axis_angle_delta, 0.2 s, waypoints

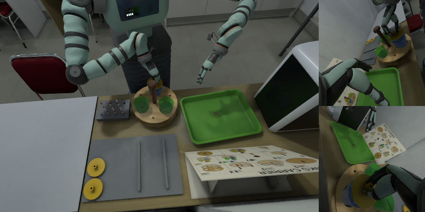R 318 -19 155, 1 -1 -100, 97 23 0, 10, tips 13 27 104, 19 49 105, 5 50 105. L 412 204 202, 0 0 -100, -50 87 0, 81, tips 13 10 103, 17 -88 105, 3 -90 106. Base. Camera 829 -149 756, -51 14 -85, 34 94 -4

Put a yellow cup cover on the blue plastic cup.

right position: 0.0 -0.1 0.0; gripper: 0.0; thumb: 0.0 1.0 -0.3; index: -0.1 -0.5 -0.1; middle: 0.0 -0.6 -0.3
left position: 0.0 0.0 0.0; gripper: 8.0; thumb: 0.0 0.0 0.1; index: 0.0 -0.1 0.0; middle: 0.0 -0.1 0.0
base: 0.0 0.0 0.0
